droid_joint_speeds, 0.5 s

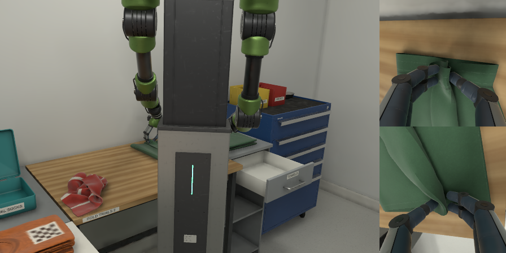R joints 0 3 77 48 -109 57, 403 -109 830, -11 26 -96, 57 -78 -27, 15, tips 0 -16 144, 12 15 146, -12 15 146. L joints 3 29 45 17 -59 118, 632 264 830, -14 30 -95, 61 -73 -32, 15, tips 0 18 144, 12 -14 146, -12 -15 146. Torso joints 758. Base. Camera -1296 -12 1497, 96 2 -28, 3 -100 3

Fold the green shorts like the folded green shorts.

[-0.17, -0.11, 0.24, -0.28, 0.18, 0.13, 0.74, 0.000, -0.001, 0.000, 0.000, 0.000, 0.002, 0.000, 0.001, 0.000, 0.15, -0.12, 0.16, 0.50, 0.01, -0.31, 0.74, 0.000, -0.001, 0.000, 0.000, -0.003, 0.000, 0.000, -0.001, 0.000, 0.000, 0.000, 0.000, 0.000]
